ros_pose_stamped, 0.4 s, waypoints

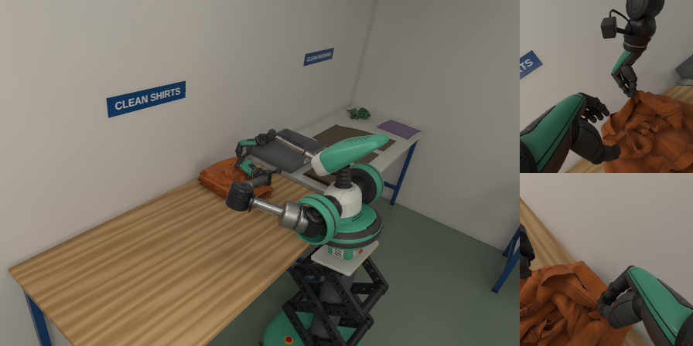R 740 -100 968, 19 23 -95, 84 46 28, 0, tips 16 38 122, 21 45 124, 6 47 125, -13 47 122, -28 49 109. L 614 1 973, 60 -17 -78, -76 17 -62, 54, tips 15 -13 125, 21 -82 126, 4 -82 125, -12 -84 122, -27 -86 109. Base. Camera -441 1274 1964, 51 -69 -51, -75 -65 11
right_pose: {position: {x: 0.7397, y: -0.1000, z: 0.9678}, orientation: {x: 0.498, y: 0.854, z: 0.148, w: 0.023}}
right_gripper: {position: 0.0000}
right_thumb: {thumb_x: 0.0159, thumb_y: 0.0377, thumb_z: 0.1225}
right_index: {index_x: 0.0212, index_y: 0.0453, index_z: 0.1239}
right_middle: {middle_x: 0.0056, middle_y: 0.0469, middle_z: 0.1254}
right_ring: {ring_x: -0.0129, ring_y: 0.0471, ring_z: 0.1216}
right_little: {little_x: -0.0279, little_y: 0.0492, little_z: 0.1094}
left_pose: {position: {x: 0.6138, y: 0.0005, z: 0.9729}, orientation: {x: -0.587, y: 0.739, z: -0.269, w: 0.193}}
left_gripper: {position: 0.0544}
left_thumb: {thumb_x: 0.0150, thumb_y: -0.0126, thumb_z: 0.1248}
left_index: {index_x: 0.0211, index_y: -0.0819, index_z: 0.1257}
left_middle: {middle_x: 0.0039, middle_y: -0.0820, middle_z: 0.1252}
left_ring: {ring_x: -0.0123, ring_y: -0.0837, ring_z: 0.1217}
left_little: {little_x: -0.0272, little_y: -0.0857, little_z: 0.1095}
base: {forward: 0.0000, left: 0.0000, turn_left: 0.000}

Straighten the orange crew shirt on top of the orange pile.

right_pose: {position: {x: 0.7282, y: -0.0999, z: 0.9778}, orientation: {x: 0.498, y: 0.854, z: 0.148, w: 0.022}}
right_thumb: {thumb_x: 0.0186, thumb_y: 0.0604, thumb_z: 0.1122}
right_index: {index_x: 0.0187, index_y: 0.0318, index_z: 0.1167}
right_middle: {middle_x: 0.0047, middle_y: 0.0376, middle_z: 0.1205}
right_little: {little_x: -0.0279, little_y: 0.0491, little_z: 0.1094}
left_pose: {position: {x: 0.6358, y: 0.0007, z: 0.9596}, orientation: {x: -0.575, y: 0.725, z: -0.307, w: 0.222}}
left_gripper: {position: 0.0570}
left_thumb: {thumb_x: 0.0150, thumb_y: -0.0110, thumb_z: 0.1248}
left_index: {index_x: 0.0211, index_y: -0.0832, index_z: 0.1257}
left_middle: {middle_x: 0.0039, middle_y: -0.0831, middle_z: 0.1252}
left_ring: {ring_x: -0.0122, ring_y: -0.0835, ring_z: 0.1217}
left_little: {little_x: -0.0271, little_y: -0.0855, little_z: 0.1095}
